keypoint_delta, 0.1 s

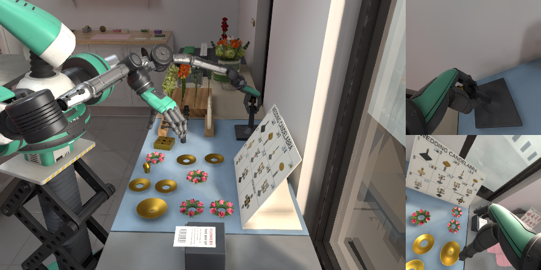R -111 449 900, 0 100 0, 94 0 -34, 96, tips 15 -12 123, 21 106 124, 4 106 125, -13 107 122, -28 104 102. L 243 614 1433, 3 100 -1, -97 3 -24, 16, tips 16 -30 124, 24 -60 126, 6 -61 125, -10 -41 58, -21 -40 53. Base. Camera 743, 0 46 89, 100 -1 0

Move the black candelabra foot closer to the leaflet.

R500500500 L499495502515499503486499496t502475491i497513496m500512495r499499499l500499499 B500500500
